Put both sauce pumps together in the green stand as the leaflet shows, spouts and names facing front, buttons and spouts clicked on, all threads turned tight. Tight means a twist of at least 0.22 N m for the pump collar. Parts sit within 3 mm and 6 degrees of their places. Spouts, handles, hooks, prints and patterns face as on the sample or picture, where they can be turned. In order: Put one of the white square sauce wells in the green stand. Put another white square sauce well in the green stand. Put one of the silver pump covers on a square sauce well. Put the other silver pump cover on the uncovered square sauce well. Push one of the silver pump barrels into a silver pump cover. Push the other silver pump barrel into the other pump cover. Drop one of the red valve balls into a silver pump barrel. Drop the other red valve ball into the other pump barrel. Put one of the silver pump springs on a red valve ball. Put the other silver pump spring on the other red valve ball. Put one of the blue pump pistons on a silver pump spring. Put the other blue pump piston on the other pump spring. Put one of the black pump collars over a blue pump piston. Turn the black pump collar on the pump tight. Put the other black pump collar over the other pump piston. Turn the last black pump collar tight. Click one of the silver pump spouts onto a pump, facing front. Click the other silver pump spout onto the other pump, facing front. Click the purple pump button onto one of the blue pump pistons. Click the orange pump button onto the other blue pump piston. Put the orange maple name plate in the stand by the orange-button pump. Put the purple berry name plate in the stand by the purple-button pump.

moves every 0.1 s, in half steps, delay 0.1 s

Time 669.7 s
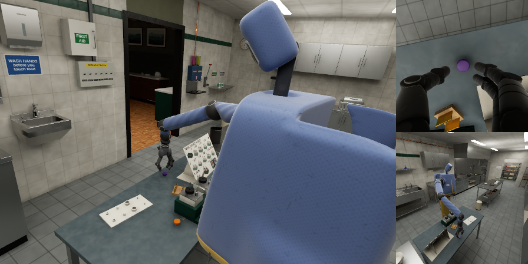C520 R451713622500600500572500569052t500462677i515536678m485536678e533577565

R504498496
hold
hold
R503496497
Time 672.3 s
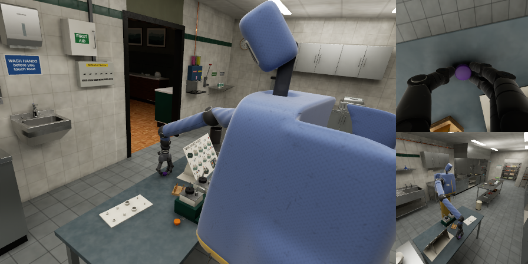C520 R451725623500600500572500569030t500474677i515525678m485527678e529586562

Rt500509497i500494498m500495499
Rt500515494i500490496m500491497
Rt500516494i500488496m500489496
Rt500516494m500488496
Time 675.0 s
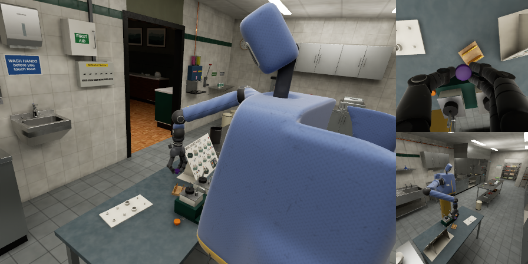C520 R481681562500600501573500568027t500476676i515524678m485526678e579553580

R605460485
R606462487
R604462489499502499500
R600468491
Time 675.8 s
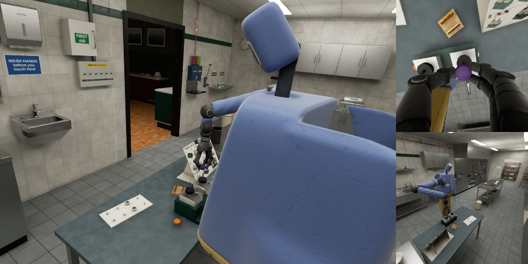C520 R521669557499600501574500568027t500476676i515524678m485526678e620548577

R499506499
hold
R501496496
hold
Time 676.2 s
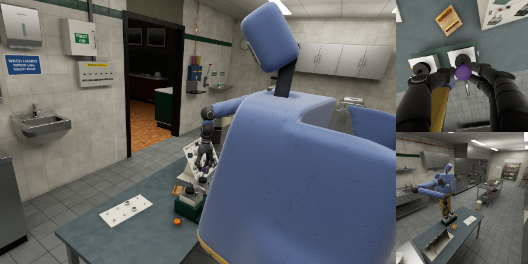C520 R522671557500600500574500568027t500476676i515524678m485526678e620549577

hold
R504500490512500511500
R508502485525500523500
R512502481530500530500
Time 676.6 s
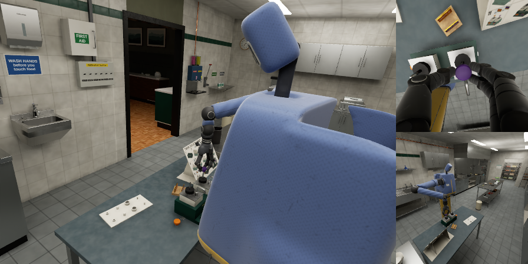C520 R522672557498600503574500568027t500476676i515524678m485526678e623549577

R512502484528500528500
R508504488519500517500
R500502494
R494502497
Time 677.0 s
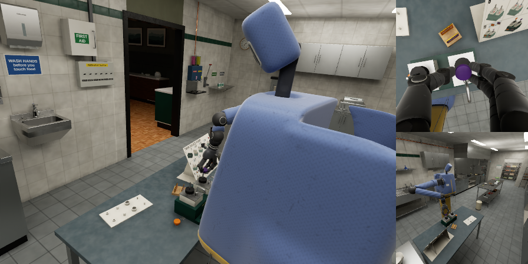C520 R524673555481596521573500568027t500476676i515524678m485526678e634554574

R496502499
R499500499
R500498500
R499498499
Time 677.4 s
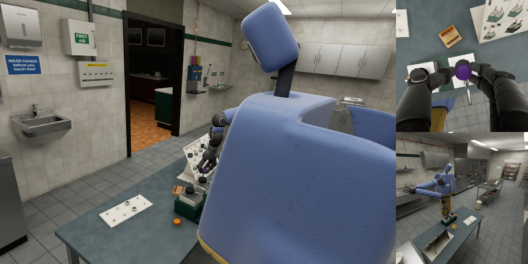C520 R523674555480596522574500568027t500476676i515524678m485526678e634555574

R499500499
R496500502493500493500e489492503
R494498503484500485500e472484507
R492496503479500481500
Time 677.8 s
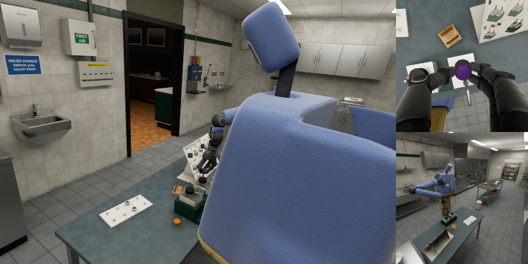C520 R523674556482596520574500568027t500476676i515524678m485526678e633554575

R493498502479500481500
R494496500479500481500
R496498499481500483500
hold
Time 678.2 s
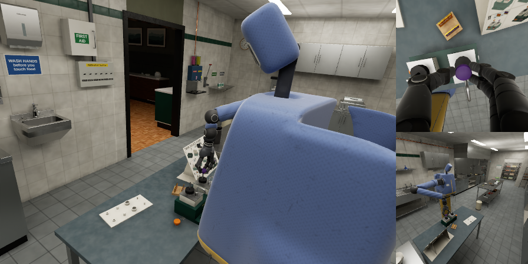C520 R522674557495600505574500568027t500476676i515524678m485526678e624551577

R500498497497500494500
hold
R500496497
hold
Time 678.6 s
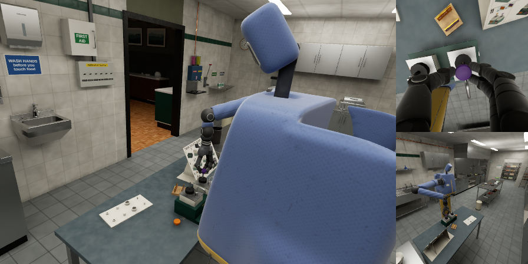C520 R522674557500600500574500568027t500476676i515524678m485526678e620551578

hold
hold
R497498497
hold
hold
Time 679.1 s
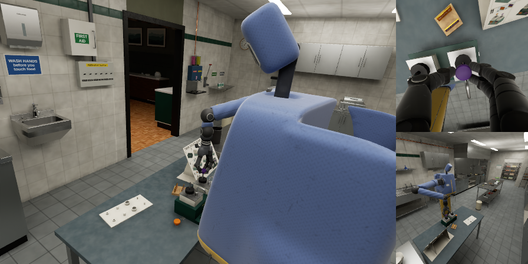C520 R521674557500600500574500568027t500476676i515524678m485526678e620551578

Rt500514495m500488496
hold
R500500497t500525490i500478491m500479492
R500508497t500538480i500467485m500468486
R500514497t500542477i500465483m500466485
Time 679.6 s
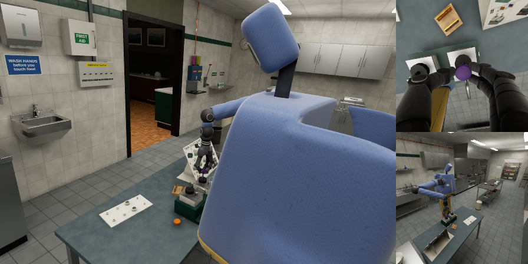C520 R521675557500600500574500568026t500476676i515524678m485525677e620551578

R500514494m500466485
R500512494i500465484
hold
Rt500542476i500466485m500467486
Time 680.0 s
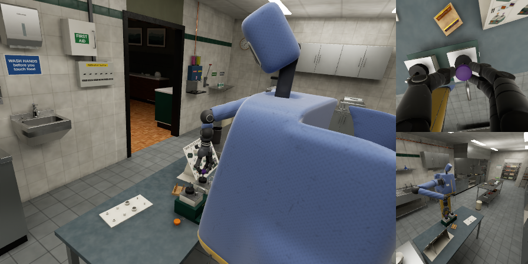C520 R521676557500600501574499568025t500477676i515524677m485525677e619552578

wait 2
R501506496t500523490i500482494m500482494
R501502496t500499500i500499500m500499500
R500498497t500498500i500501500m500501500
R500496497t500498500i500502500m500502500
Rt500498500i500503500m500503500
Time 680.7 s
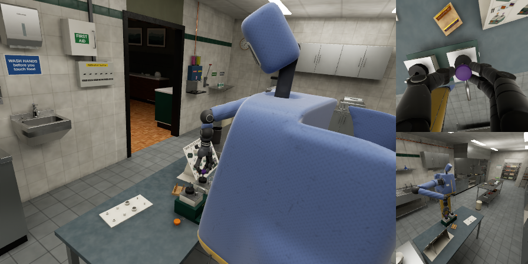C520 R521676557500600501574499568029t500474676i515525677m485526677e619552578

R500496494t500492500i500508500m500508500
Rt500489500i500510500m500510500
Rt500492501i500507501m500507501
Rm500502501
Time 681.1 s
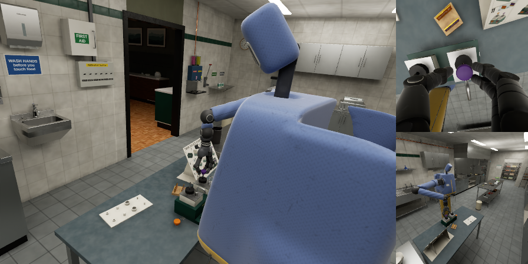C520 R521676557500600500574500568044t500467676i515533677m485534677e619552578

hold
hold
hold
R500482497e504490498
R500464497
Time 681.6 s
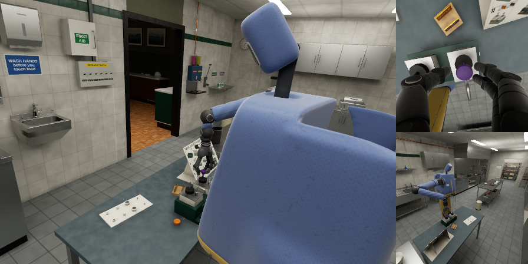C520 R521676557500600500574500568050t500463677i515536678m485536678e619552578

R500444497
R501438496
R500444497
R500462497
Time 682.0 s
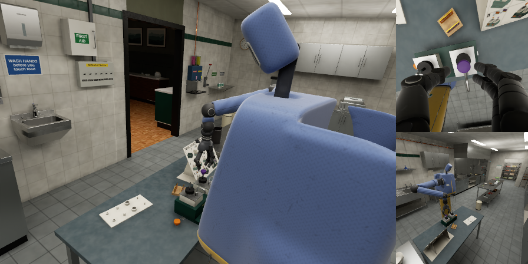C520 R521665557499600501574500568050t500463677i515536678m485536678e622547577

R500480497
R500492497
hold
hold
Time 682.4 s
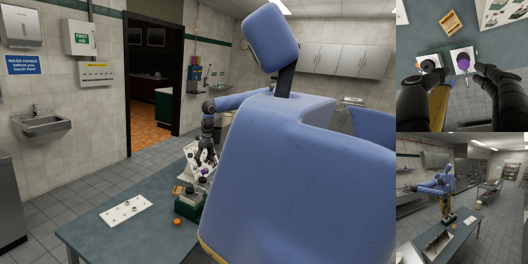C520 R521662557500600500574500568050t500463677i515536678m485536678e622545577

B499500500
B492502500
B479507500
B464512500
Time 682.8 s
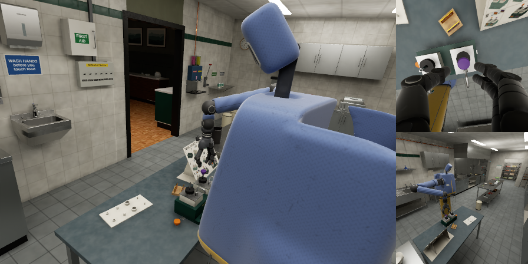C520 R522662556500600500574500568050t500463677i515536678m485536678e623545576

B453515500
B446516501
B445516501
B450516500
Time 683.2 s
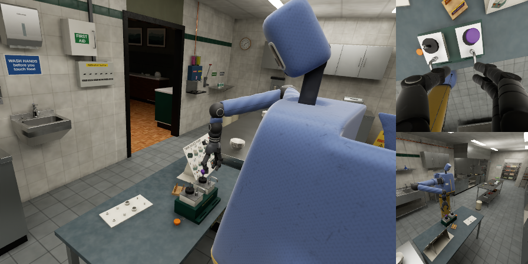C520 R533661536500600501574500568050t500463677i515536678m485536678e633545559

B461513500
B474509500
B489504500
hold
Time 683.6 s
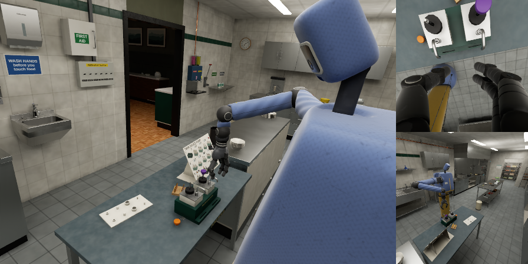C520 R540661523500600501573500568050t500463677i515536678m485536678e640546544

hold
hold
R504492490
hold
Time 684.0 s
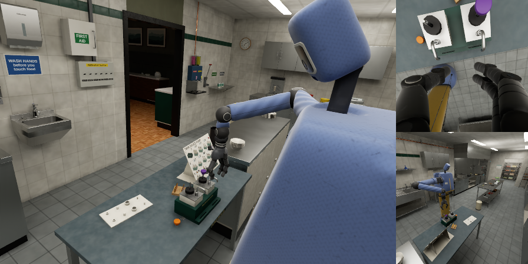C520 R540662524500600500573500568050t500463677i515536678m485536678e641546543

hold
hold
hold
hold
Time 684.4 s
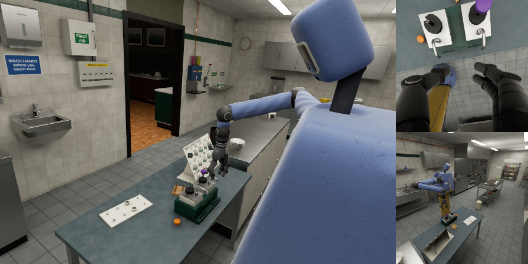C520 R540662523500600500573500568050t500463677i515536678m485536678e641545543

R500494497t500499500
R495480493500504500500i500501500m500501500e499484499
R484472488500508500500e482466500
R455486475500520500500e446472506
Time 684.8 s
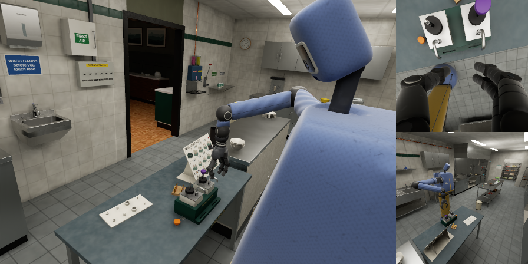C520 R539660523500600500575500566051t500463677i515536678m485536678e640544543

R427510461500532500500e414492512
R414526452500538500500e397510512
R410530451500540500500e393512508
R410530451500540500500
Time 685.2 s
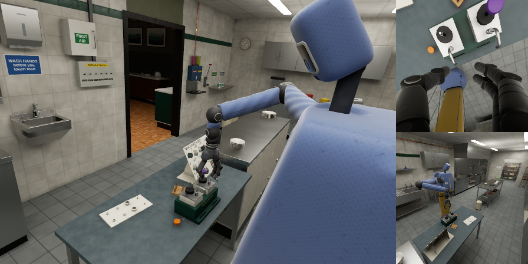C520 R524662516500600500588500548052t500462677i515537678m485537678e624540545

R411528449501540501500
R411530449500542503500
R414534449500540503500
R418546453500538500500e403532491
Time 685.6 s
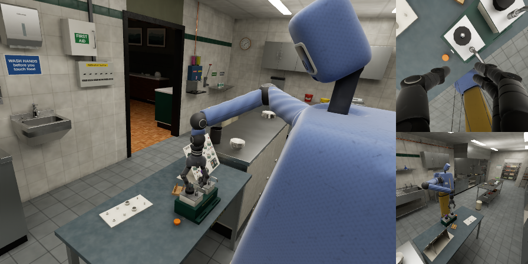C520 R505670506500600500598500519052t500462677i515537678m485537678e600544546

R424560456500534500500
R436574464501528501500
R452586473500522503500
R472596483500514503500
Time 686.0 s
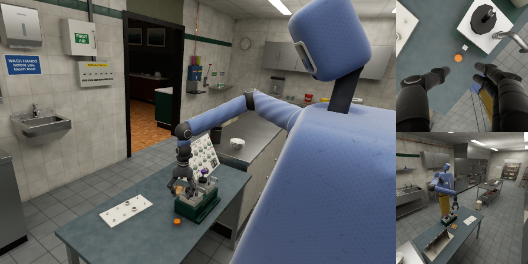C520 R490684498501600500600499496052t500462677i515537678m485537678e579553543

R487602491500508503500e477566493
R497598494
R500588497
R503568497e504564496
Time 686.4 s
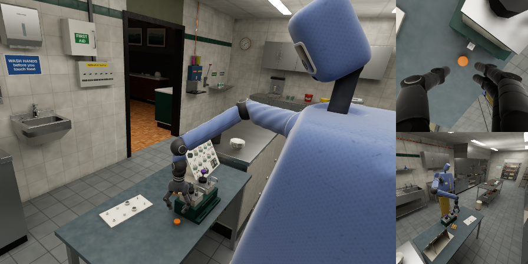C520 R487705496501600499600499490052t500462677i515537678m485537678e571566541

R501544499
R503520500
hold
hold
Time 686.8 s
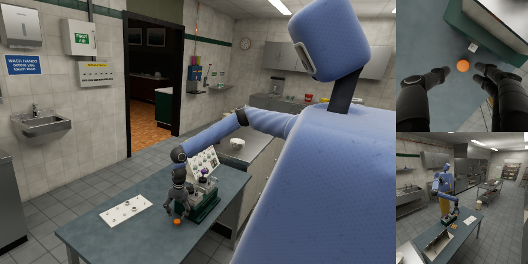C520 R487713496500600499600500491052t500462677i515537678m485537678e571575540

hold
R500514497
R500530497
R501542496
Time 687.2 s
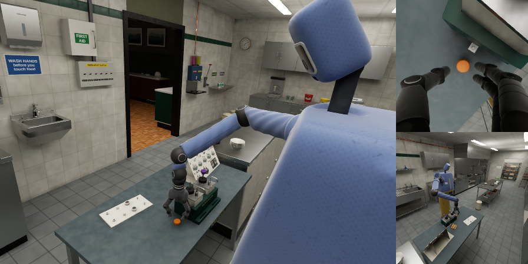C520 R487716496500600499600500491052t500462677i515537678m485537678e571576540

R501542496
R501534496503500500500
R500520497
R500508497
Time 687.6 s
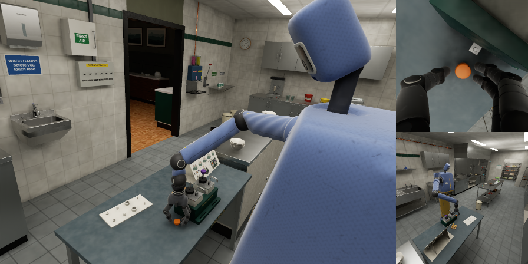C520 R487724496500600500600500491052t500462677i515537678m485537678e570581538

R500502497
hold
hold
Rt500505500i500495500m500495500
Ri500494500
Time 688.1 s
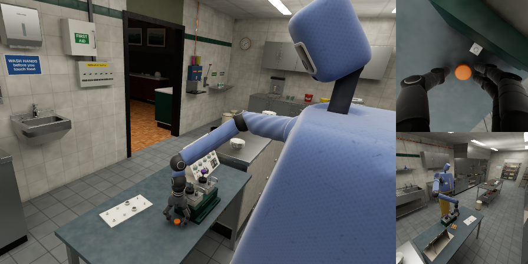C520 R487725496500600500600500491052t500463677i515537678m485537678e569582538

Rt500505500m500495500
Rt500505500i500494500m500495500
Rt500505500i500494500m500495500
Rt500505500i500494500m500495500
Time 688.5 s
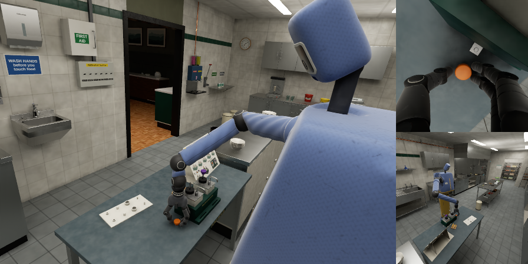C520 R487725496500600500600500491038t500470677i515529678m485530678e569582538

Rt500505500i500494500m500495500
Rt500505500i500494500m500495500
Rt500500499i500499500m500495500
Rt500506498i500495498m500496499
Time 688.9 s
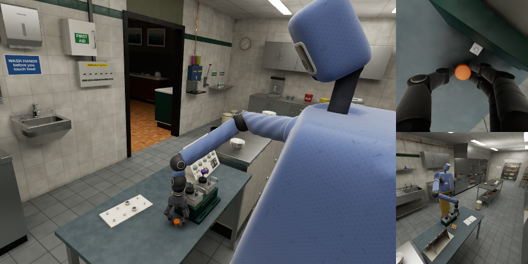C520 R487725496500600500600500491030t500473677i515525679m485525679e569582538

Rt500513495i500491496m500492497
Rt500516495i500489496m500491496
Rt500512496i500492497m500493497
hold
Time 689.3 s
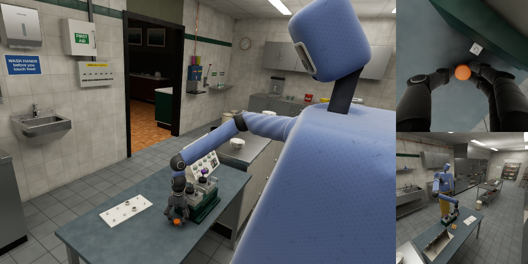C520 R487725496500600500600500491028t500474676i515524678m485525678e569582538

hold
R500478497i500491498
R501456499
R501430499
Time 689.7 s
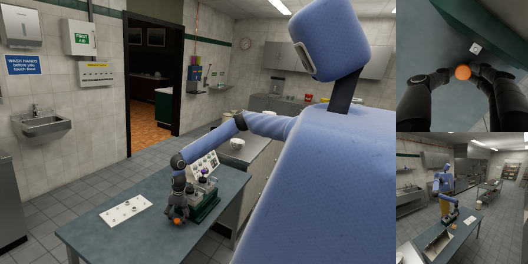C520 R487722496500600500600500491028t500474676i515524678m485525678e570582538

R503410497e512448511
R499396499i500490497m500491498e513434512
R499392499t500513496i500489496m500490497
R498390496499500499500t500515495i500488496m500489497
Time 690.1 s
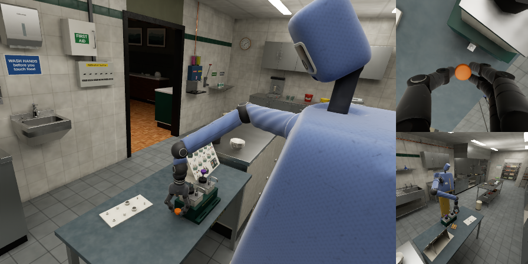C520 R487703496499600501600501491028t500474676i515524678m485525678e573571541

R501390499i500487496
R506392508499496499500
R511398521499492499500t500515495e532438507
R521412543499486499500e544444508
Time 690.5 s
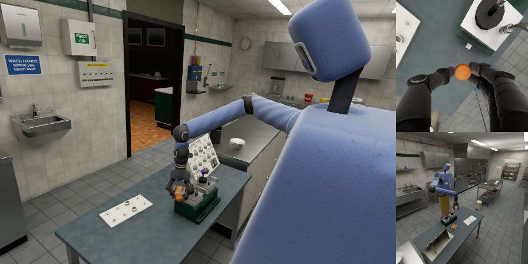C520 R488681498499600500600501493027t500475676i515524678m485525678e577558543

R533430565501480499500e559454510
R541454580501476499500e563450508
R544470588500474500500e563446505
R543486587499474499500e560468505
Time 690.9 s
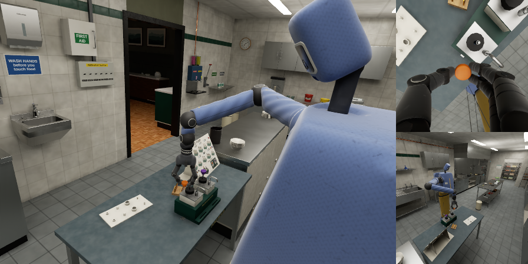C520 R495669512500600500600500507027t500475676i515524678m485525678e589546544

R538494577501476499500e554486506
R525512547501484499500
R510522519
R501518501
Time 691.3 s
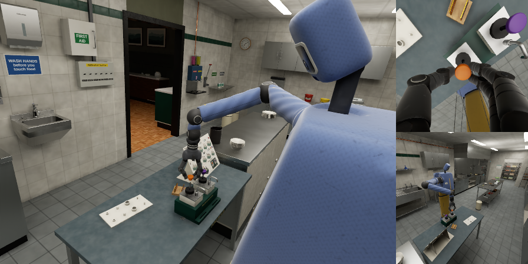C520 R502669526500600499598500522027t500475676i515524678m485525678e599541545

hold
hold
hold
hold
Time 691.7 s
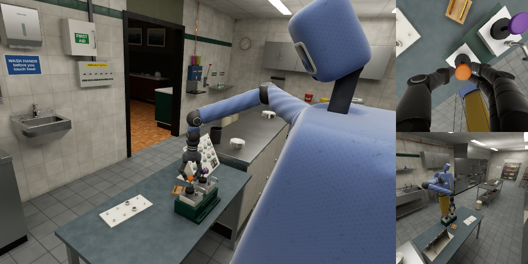C520 R502671526500600500598500522027t500475676i515524678m485525678e599543545

hold
R502500489517500505500
R503504481533500508500
R504504477540500509500
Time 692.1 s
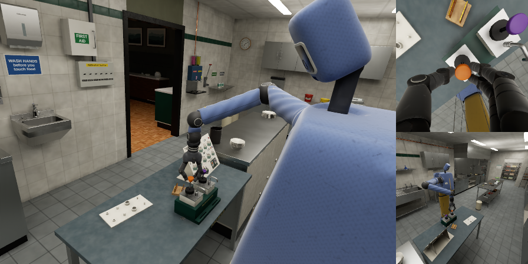C520 R502672526497599511598500522027t500475676i515524678m485525678e598542545

R502504480539500508500
R501504487526500504500
R500504494
R501502501
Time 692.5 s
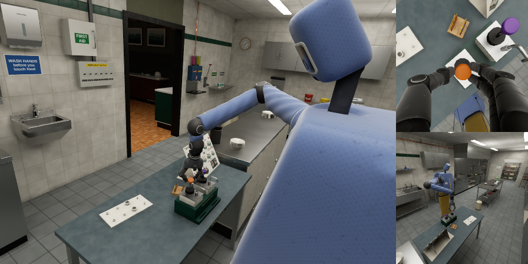C520 R502673524494596529598500522027t500475676i515524678m485525678e592542545

R501500501
R500498500
R499498501
hold
